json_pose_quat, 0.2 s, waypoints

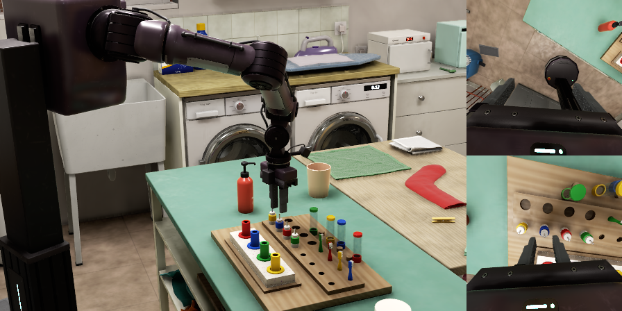R 478 -291 108, -1 0 -100, -19 -98 1, 30. L 370 300 534, 0 0 -100, 0 -100 0, 110. Base. Camera -718 -1385 809, 65 69 -32, 72 -69 -3
{"right": {"position": [0.478, -0.291, 0.108], "rotation": [0.002, 0.996, -0.094, -0.004], "gripper": 0.030}, "left": {"position": [0.370, 0.300, 0.534], "rotation": [0.000, 1.000, 0.000, -0.001], "gripper": 0.110}, "base": [0.000, 0.000, 0.000]}

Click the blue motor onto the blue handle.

{"right": {"position": [0.479, -0.292, 0.105], "rotation": [0.003, 0.996, -0.094, -0.001]}, "left": {"position": [0.369, 0.300, 0.534], "rotation": [0.000, 1.000, -0.001, 0.000]}}
